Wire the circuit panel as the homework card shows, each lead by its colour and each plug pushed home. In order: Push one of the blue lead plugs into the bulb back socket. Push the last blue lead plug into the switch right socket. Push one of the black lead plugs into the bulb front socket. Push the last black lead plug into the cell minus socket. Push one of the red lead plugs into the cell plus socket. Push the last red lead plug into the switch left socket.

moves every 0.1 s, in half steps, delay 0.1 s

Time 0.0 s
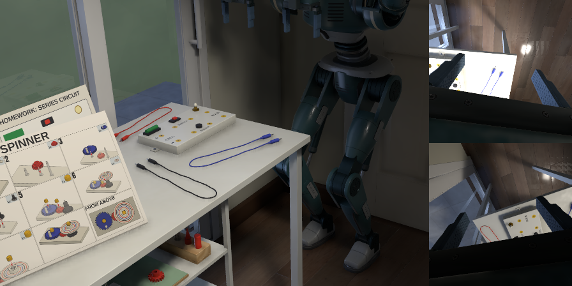C525 R507640806500600499569499428110e499575879 L556636750500600501569501428110e626593722

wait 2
B501503500
B503506500
B504509499
B505511499
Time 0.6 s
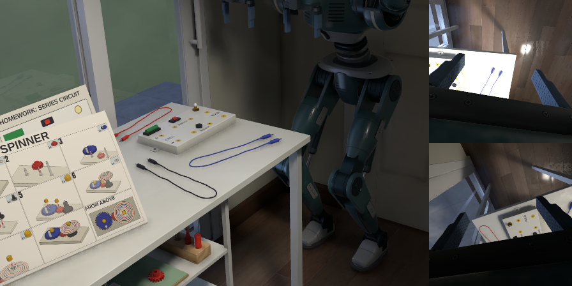C525 R507640804500600499569499428110e499575878 L557636749499600501569501428110e626593721

B506514499
B507516499
B508519499
B510522499
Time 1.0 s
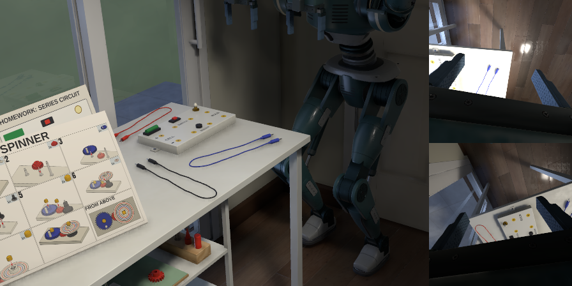C525 R510640798500600499569499428110e501575873 L559636742500600501569501427110e628593715

B511524499
B512526498
B512528498
B513530498
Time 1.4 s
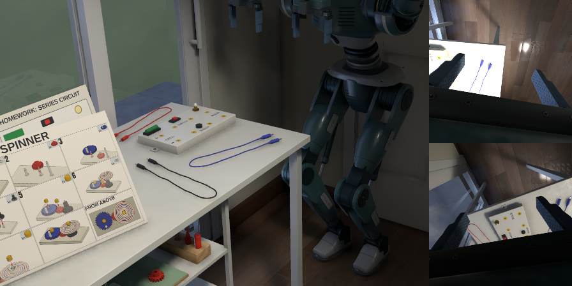C525 R513640787500600499569499428110e505575862 L562636731500600501568501427110e631593704

B514531499
B515533498
B515535498
B516536498
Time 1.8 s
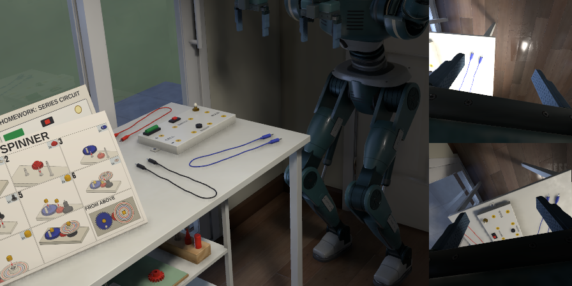C525 R518640773500600499568499427110e511575849 L567636717500600501568501427110e636593690

B517537498
B517538498
B517539498
B517539497
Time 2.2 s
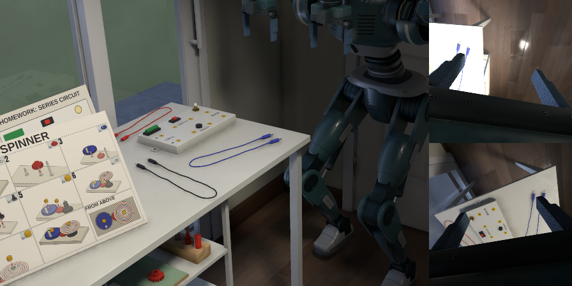C525 R524640757500600499568499427110e517575833 L572636700500600501568501426110e641593673

B518539497
B518539498
B518540498
B517540498
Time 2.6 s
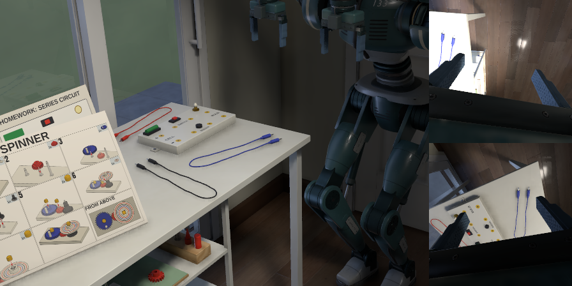C525 R530640740500600499568499426110e523575816 L577636683500600501567501426110e646593655

B517539498
B517538498
B517537497
B516536497
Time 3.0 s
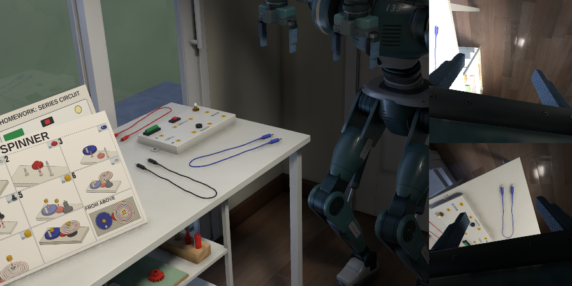C525 R535640723500600499567499426110e529575799 L583636666500600501567501425110e651593637

B516535498
B515534498
B514532498
B513530498
